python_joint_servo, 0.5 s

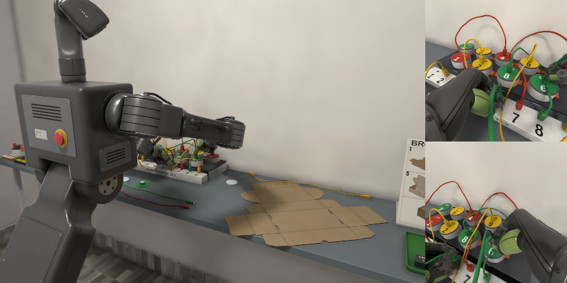R joints 72 20 -89 61 90 -21 38, 651 23 913, -3 68 -74, 99 13 8, 0, tips 17 37 125, 16 54 126, 6 43 70, -9 40 62, -21 39 56. L joints 72 34 -107 99 9 -68 153, 579 118 855, 48 -40 -78, -72 -69 -9, 9, tips 15 -30 124, 15 -64 125, 7 -44 74, -10 -40 66, -21 -39 59. Torso joints 432. Base. Camera -525 -747 1339, 83 49 -26, 50 -86 0
right.servo_j([1.262, 0.354, -1.552, 1.068, 1.578, -0.363, 0.668])
right.gripper.move(0.000)
right.move_thumb(0.017, 0.037, 0.125)
right.move_index(0.016, 0.054, 0.126)
right.move_middle(0.006, 0.043, 0.070)
right.move_ring(-0.009, 0.040, 0.062)
right.move_little(-0.021, 0.039, 0.056)
left.servo_j([1.261, 0.594, -1.865, 1.732, 0.151, -1.180, 2.663])
left.gripper.move(0.009)
left.move_thumb(0.015, -0.030, 0.124)
left.move_index(0.015, -0.064, 0.125)
left.move_middle(0.007, -0.044, 0.074)
left.move_ring(-0.010, -0.040, 0.066)
left.move_little(-0.021, -0.039, 0.059)
torso.move(0.432)
base.move(0.000, 0.000, 0.000)

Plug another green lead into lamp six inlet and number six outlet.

right.servo_j([1.229, 0.346, -1.527, 1.037, 1.625, -0.371, 0.558])
right.move_thumb(0.017, 0.057, 0.118)
right.move_index(0.020, 0.034, 0.118)
right.move_middle(0.006, 0.043, 0.064)
right.move_ring(-0.010, 0.041, 0.057)
right.move_little(-0.020, 0.039, 0.053)
left.servo_j([1.261, 0.591, -1.865, 1.725, 0.155, -1.175, 2.660])
left.move_thumb(0.015, -0.029, 0.125)
left.move_middle(0.006, -0.044, 0.074)
left.move_little(-0.021, -0.039, 0.060)
